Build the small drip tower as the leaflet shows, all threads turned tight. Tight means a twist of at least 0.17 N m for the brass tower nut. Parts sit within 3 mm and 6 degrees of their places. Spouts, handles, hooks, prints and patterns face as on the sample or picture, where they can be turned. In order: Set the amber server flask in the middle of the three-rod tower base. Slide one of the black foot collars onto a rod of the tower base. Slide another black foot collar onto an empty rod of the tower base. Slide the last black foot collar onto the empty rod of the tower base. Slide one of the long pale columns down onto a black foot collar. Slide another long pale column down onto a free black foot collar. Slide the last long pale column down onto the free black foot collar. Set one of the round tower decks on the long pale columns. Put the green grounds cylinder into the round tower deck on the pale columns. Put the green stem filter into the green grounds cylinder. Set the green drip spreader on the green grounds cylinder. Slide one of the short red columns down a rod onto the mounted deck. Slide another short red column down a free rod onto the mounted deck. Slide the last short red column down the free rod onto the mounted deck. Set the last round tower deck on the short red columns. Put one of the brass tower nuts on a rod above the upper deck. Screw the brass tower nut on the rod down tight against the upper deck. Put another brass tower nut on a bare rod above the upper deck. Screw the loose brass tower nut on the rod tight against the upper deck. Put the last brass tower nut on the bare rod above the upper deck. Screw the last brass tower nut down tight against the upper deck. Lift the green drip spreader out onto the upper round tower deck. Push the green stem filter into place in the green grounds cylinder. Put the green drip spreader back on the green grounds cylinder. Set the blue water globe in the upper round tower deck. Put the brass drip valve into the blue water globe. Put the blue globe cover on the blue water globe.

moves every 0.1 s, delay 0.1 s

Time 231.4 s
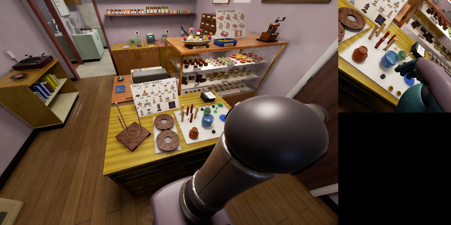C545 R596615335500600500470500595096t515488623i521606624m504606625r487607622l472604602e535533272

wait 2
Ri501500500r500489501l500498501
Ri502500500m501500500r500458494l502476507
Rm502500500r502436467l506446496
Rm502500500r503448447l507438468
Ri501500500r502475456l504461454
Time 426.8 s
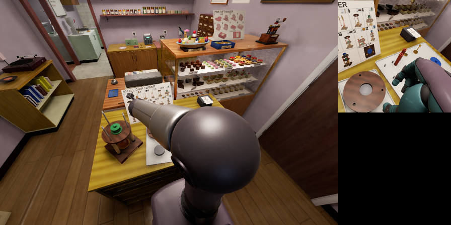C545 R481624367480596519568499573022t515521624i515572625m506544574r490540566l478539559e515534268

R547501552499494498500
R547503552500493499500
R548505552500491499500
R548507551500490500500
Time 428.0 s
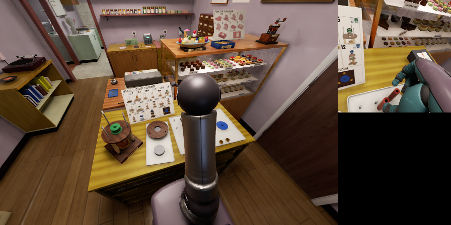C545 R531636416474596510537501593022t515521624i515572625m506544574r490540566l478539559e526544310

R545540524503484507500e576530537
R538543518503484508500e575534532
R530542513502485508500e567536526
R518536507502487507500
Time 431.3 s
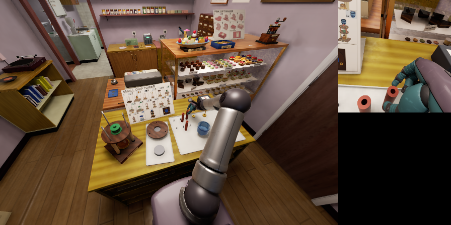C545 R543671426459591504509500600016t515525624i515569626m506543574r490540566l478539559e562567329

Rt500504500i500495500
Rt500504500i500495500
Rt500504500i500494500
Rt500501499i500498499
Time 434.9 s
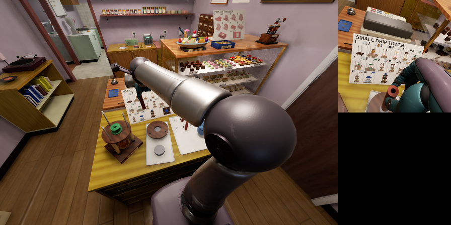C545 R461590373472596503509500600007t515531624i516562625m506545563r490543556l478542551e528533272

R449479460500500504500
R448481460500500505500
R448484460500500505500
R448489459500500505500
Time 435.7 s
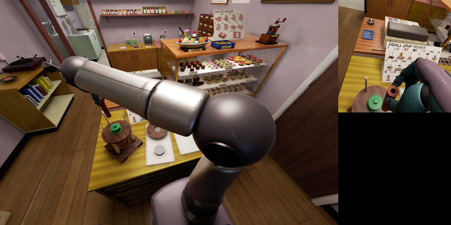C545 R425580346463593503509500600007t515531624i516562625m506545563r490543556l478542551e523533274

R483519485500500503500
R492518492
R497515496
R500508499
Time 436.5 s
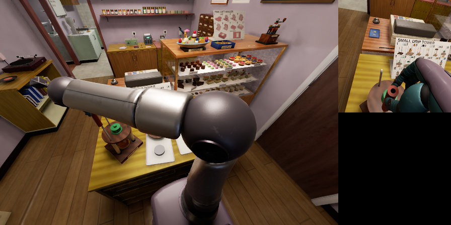C545 R417589340460591503509500600007t515531624i516562625m506545563r490543556l478542551e519534275

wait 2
R503498500
R504498500
hold
R503499500
hold
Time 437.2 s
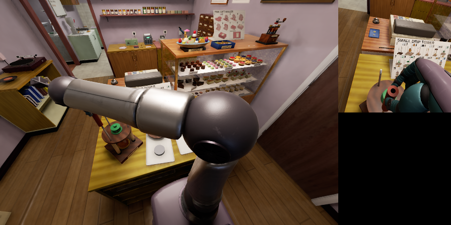C545 R418588340460591503509500600007t515531624i516562625m506545563r490543556l478542551e520534275

hold
R501501500501500500500
R501503500
R501506499
R501508499501500500500
R501510499
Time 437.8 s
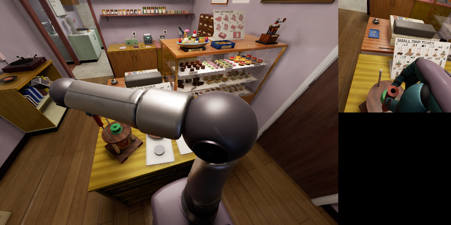C545 R418589340460591504509500600007t515531624i516562625m506545563r490543556l478542551e520534275

R501513499501500500500
R501517499
R502523499
R502529500
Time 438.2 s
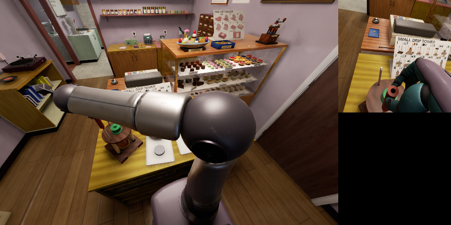C545 R417594340460591505509499600007t515531624i516562625m506545563r490543556l478542551e519534275

R502535500
R501538499
R501540499
R501540499
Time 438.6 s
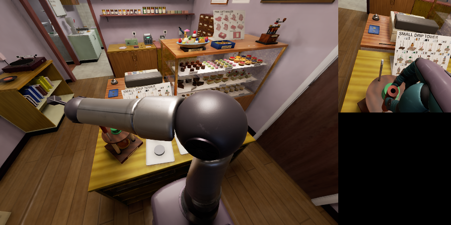C545 R417607340460591505509499600007t515531624i516562625m506545563r490543556l478542551e516534277

R502538500
R502534500
R502528499
R502520499
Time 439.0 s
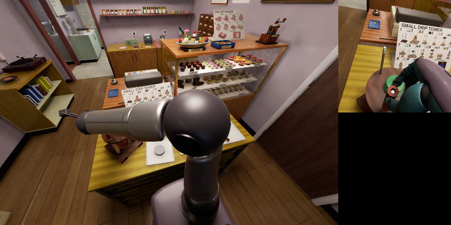C545 R418618340460591505509499600007t515531624i516562625m506545563r490543556l478542551e513535278

R501513499t501512497i502488496
R502506500t500504499i500496499
Rt500499500i500501500
Rt500497500i500503500
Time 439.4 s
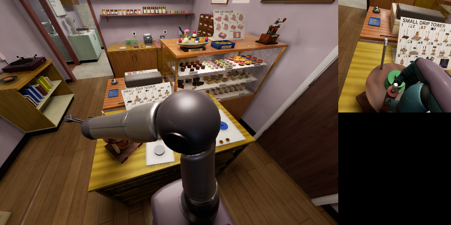C545 R418624340460591505509499600008t515530624i516562625m506545563r490543556l478542551e510536279

Rt500495500i500505500
Rt500493500i500508500m500498503r500498504l500499504
Rt500495500i500506500m500499506r500499504l500499503
Ri500503500m500498508r500498507l501498506
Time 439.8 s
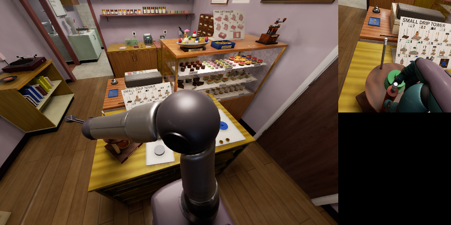C545 R418624340460591505509499600015t515526624i515568625m506544563r490543556l478541551e510536279

Rm500500506l500500503
Rm500500505r499500504l500500503
Rm500500502r500500502l500500502
Rm500500502r500500502
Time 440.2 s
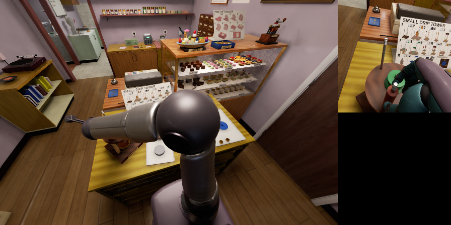C545 R418624340460591505509499600019t515523624i515571625m507543572r490541564l478540557e510536279

hold
Rr500500502l500500501
Rm500501501
R502496499
R505492499l501499501
R509484499
R515478501500499499500
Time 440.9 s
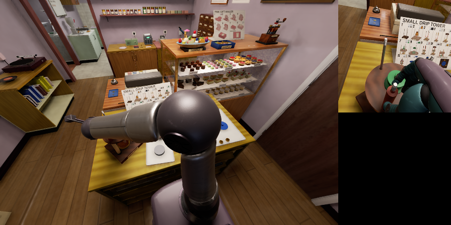C545 R418623340460591505509499600019t515523624i515571625m507544574r490541566l478540559e511536279

R522472504500497499500t500498500i500502500
R530470508500496498500
R538470514500495497500
R546472520500494496500
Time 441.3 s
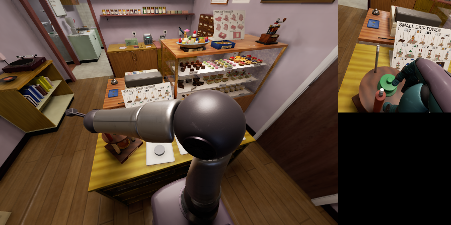C545 R424615341461592504507498600021t515522624i515572625m507544574r490541566l479539560e519534276

R552476525500493496500
R556480529500493496500
R558484531500494495500
R558488532500495495500
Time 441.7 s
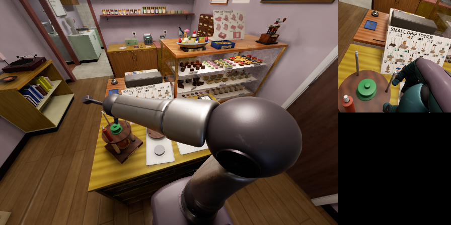C545 R440607349465594501499499600022t515521624i515573625m507544574r490541566l479539560e529533270

R558491533500495495500
R558495534500496495500
R558498536501496495500
R557501536501497496500
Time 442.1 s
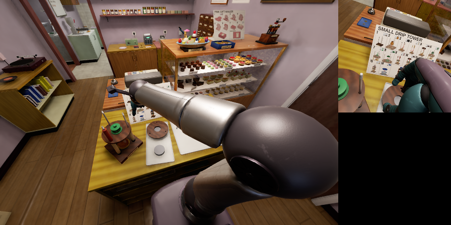C545 R460604360470595499494499600022t515521624i515573625m507544574r490541566l479539560e533533266

R557504537501498496500
R556507537500498496500
R556511537500499496500
R554516536
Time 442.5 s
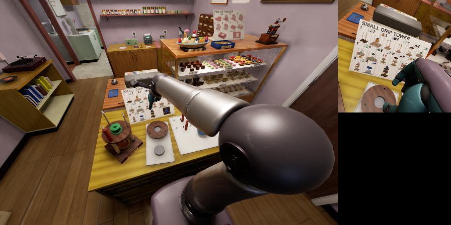C545 R479605373474597499491499600022t515521624i515573625m507544574r490541566l479539560e531533267

R553520536501501498500
R552525535
R550529534500502499500
R549533533500502500500
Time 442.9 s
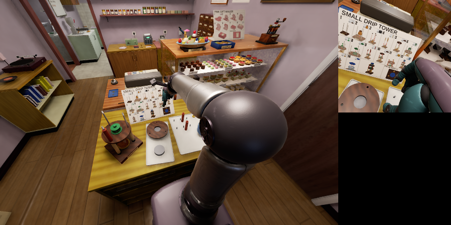C545 R496611385477597498491499600022t515521624i515573625m507544574r490541566l479539560e526533276

R547536532500503501500
R546540530500504502500e497511544
R545542528500505503500e502513546
R545542527501505504500e508515547
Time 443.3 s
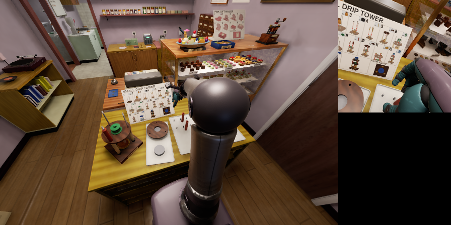C545 R514625397476597499495500600022t515521624i515573625m507544574r490541566l479539560e524537294

R546542527501506505500
R547541527501506507500
R546540527500507508500
R543537526500507509500
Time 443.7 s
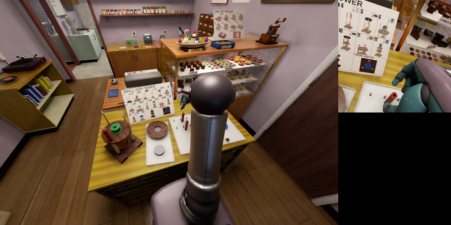C545 R527638406471596500500500600022t515521624i515573625m507544574r490541566l479539560e528541306

R537532523501506508500
R530525519501505507500
R521516513501504505500
hold
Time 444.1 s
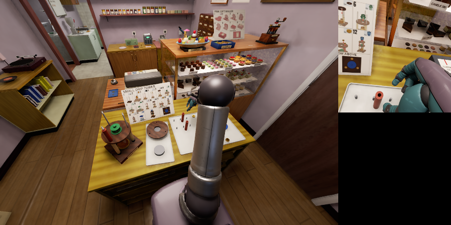C545 R541650415461592503508500600022t515521624i515573625m507544574r490541566l479539560e538551320

R504502502
hold
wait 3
R499499498
R498500498
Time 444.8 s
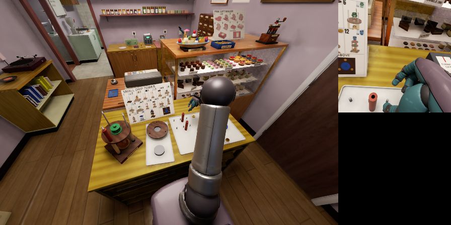C545 R543651416459591504510500600022t515521624i515573625m507544574r490541566l479539560e539551321

hold
hold
hold
R500498499
R500496499
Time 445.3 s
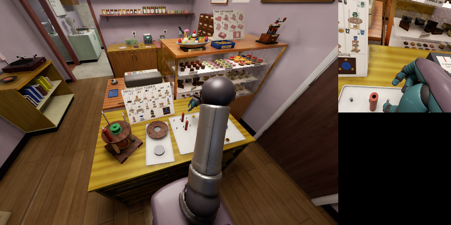C545 R542652416460591504510500600022t515521624i515573625m507544574r490541566l479539560e539551321

R500491499e498493501
R500485499e499486501
R500478499e499478501
R500473499e500475500
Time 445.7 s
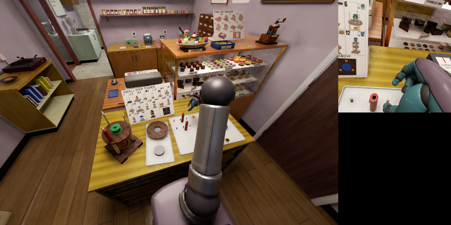C545 R542651416460591504510500600022t515521624i515573625m507544574r490541566l479539560e539550321

R501467499e498472498
R500468499e499472498
R500470499e499473499
R500473498e500474501
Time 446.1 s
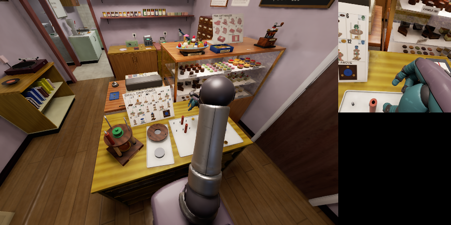C545 R542650416460591504510500600022t515521624i515573625m507544574r490541566l479539560e538551320

R500473499e500474501
R500472499e500473501
R500472499e500473501
R500472499e500473501
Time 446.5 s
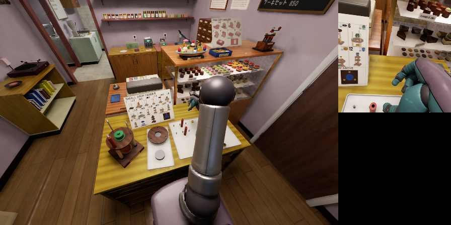C545 R542650416460591504510500600022t515521624i515573625m507544574r490541566l479539560e538551320

R500473498e500474501
R500473498e500474501
R500473498e500474501
R500473499e500474501
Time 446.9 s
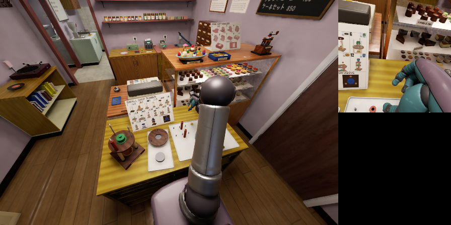C545 R542650416460591504510500600022t515521624i515573625m507544574r490541566l479539560e538551320

R500473499e500474501
R500473499e500474501
R500473499e501474501
R500473499e501474501
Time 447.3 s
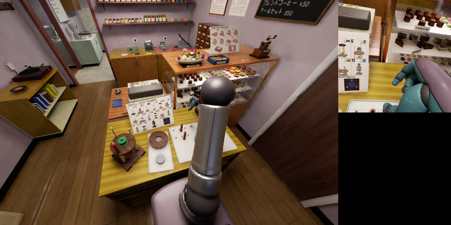C545 R542650416460591504510500600022t515521624i515573625m507544574r490541566l479539560e538551320

R500474499e501474501
R501476499e501475502
R501481499e501479503
R500488499e501486503
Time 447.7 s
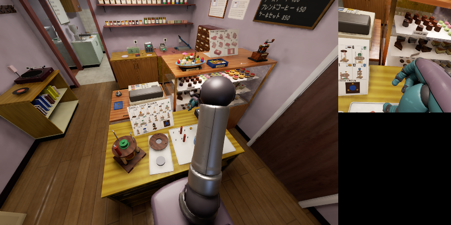C545 R542650416460591504510500600022t515521624i515573625m507544574r490541566l479539560e539551320

hold
hold
hold
R501507495500497500500
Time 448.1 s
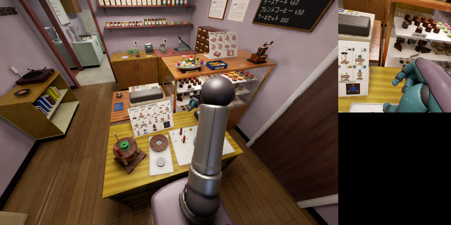C545 R542652416460591504510500600022t515521624i515573625m507544574r490541566l479539560e539551321

R503517492500494501500
R505533488500490501500
R506544486500486502500
R507553484500483502500
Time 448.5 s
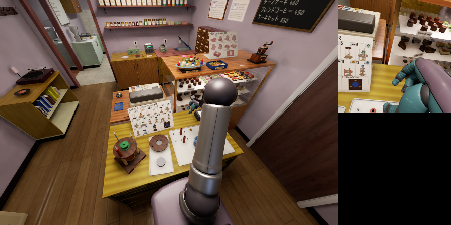C545 R543661413459591500500500600022t515521624i515573625m507544574r490541566l479539560e544555325

R507559483500481503500
R507562482500480503500e530543529
R506563482500479503500
R504563482500479503500
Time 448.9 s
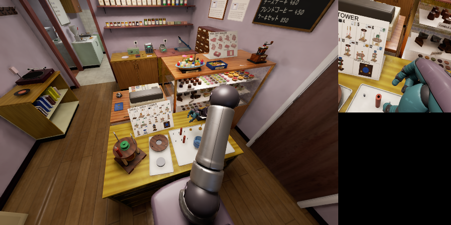C545 R545679408457590491480500598022t515521624i515573625m507544574r490541566l479539560e553565331

R502563482499480504500
R499560482499481504500
R496555484499483503500
R494544487499486503500
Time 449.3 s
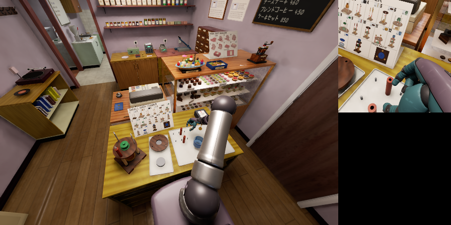C545 R545702401457588478455500589022t515521624i515573625m507544574r490541566l479539560e562587342

R493533489499489502500
R495519493
hold
hold
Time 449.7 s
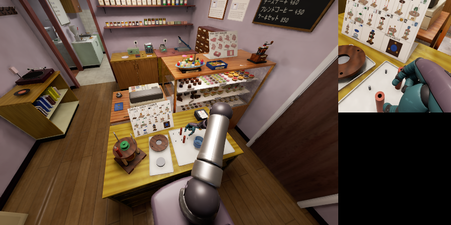C545 R544711398457586473447500585022t515521624i515573625m507544574r490541566l479539560e564595344

hold
R497503498e496503503
R495508496
R492515494
R490518493
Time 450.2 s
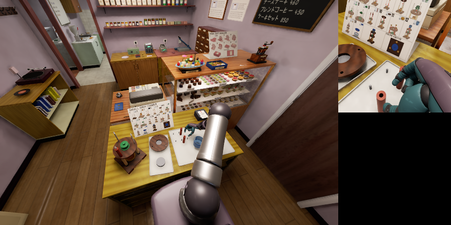C545 R542713398457586473447500585022t515521624i515573625m507544574r490541566l479539560e563597345

R490520493
R490518493
R492514494
R494510495
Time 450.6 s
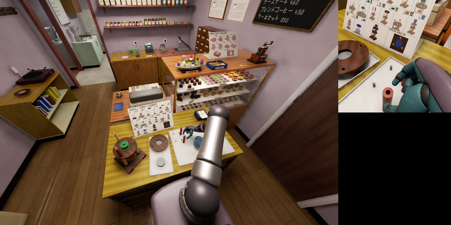C545 R540719396457586473447500585022t515521624i515573625m507544574r490541566l479539560e563600346

hold
hold
hold
Rt500505500i499495500
hold
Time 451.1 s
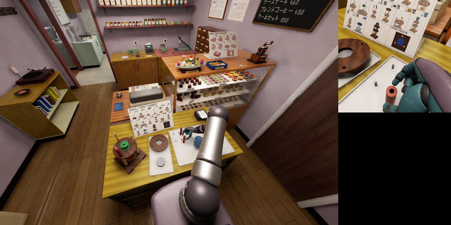C545 R538721395457586474447500585022t515521624i515573625m507544574r490541566l479539560e563602346

Rt500505500i500495500
Rt500504500i500494500
Rt500504500i500494500
Ri500494500
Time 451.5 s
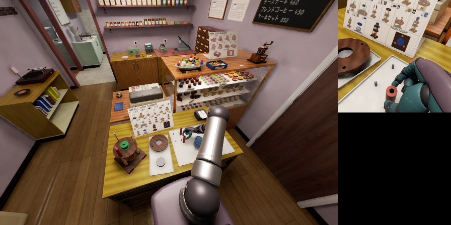C545 R538721395457586474447500585014t515526624i515567626m507544574r490541566l479539560e563602346

Rt500504500i501494500
Rt500499500i500498500
Rt500506499i501493498m500500499r500500499l500500499
Rt501513496i502487495m500500497r500500497l500500497
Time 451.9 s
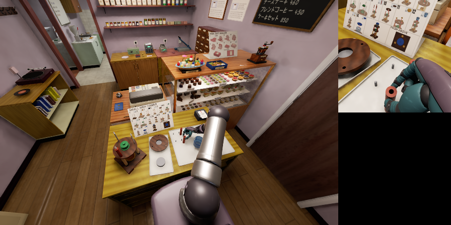C545 R539721395457587474447500585010t515528625i515562626m507544574r490541566l479539560e563602346

R500499499t502518495i503484494l501500497
R500494499t502518494m500500497r500500497
R499487499t502518494i503484494m500500497r500500497l501501497
R498477499500498500500m500500497
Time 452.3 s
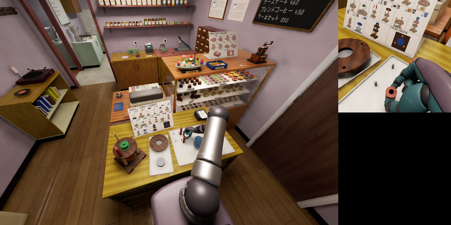C545 R539721395457587473447500585008t515530624i516560625m507544571r490541563l479539557e563602346

R495468499500496500500t501517495m500500497r500500497
R488459499500492500500m500500497r500500497l500500498
R480453500500489500500e477467497
R470449499500486500500t502517495m500500497r500501497l500500498
